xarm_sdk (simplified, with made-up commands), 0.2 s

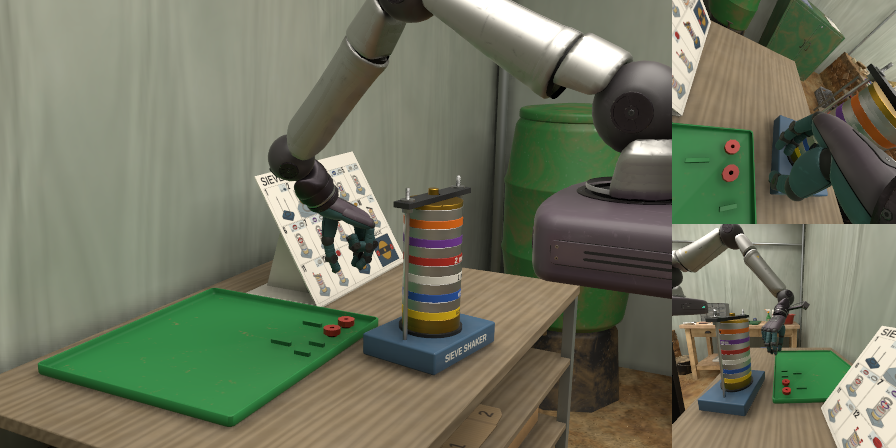R 568 -170 153, 2 -5 -100, -49 -87 4, 29, tips 15 25 124, 24 69 126, 7 69 125, -10 40 66, -21 39 59. Base. Camera -113 1058 551, 48 -84 -23, -87 -50 0
arm.set_servo_cartesian([568.3, -170.3, 153.3, 177.9, -2.3, -29.2])
arm.set_gripper_position(260)
arm.move_thumb(15.2, 24.5, 124.1)
arm.move_index(23.9, 69.1, 125.7)
arm.move_middle(6.6, 68.7, 125.2)
arm.move_ring(-9.6, 40.1, 65.9)
arm.move_little(-21.3, 38.7, 59.2)
base.move(0.0, 0.0, 0.0)

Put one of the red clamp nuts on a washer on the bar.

arm.set_servo_cartesian([571.8, -171.1, 144.4, 178.0, -2.8, -29.3])
arm.set_gripper_position(261)
arm.move_thumb(15.2, 24.6, 124.1)
arm.move_index(23.9, 69.0, 125.7)
arm.move_middle(6.6, 69.0, 125.5)
arm.move_ring(-9.6, 40.2, 66.1)
arm.move_little(-21.1, 38.7, 59.3)
base.move(-0.1, 0.1, 0.0)
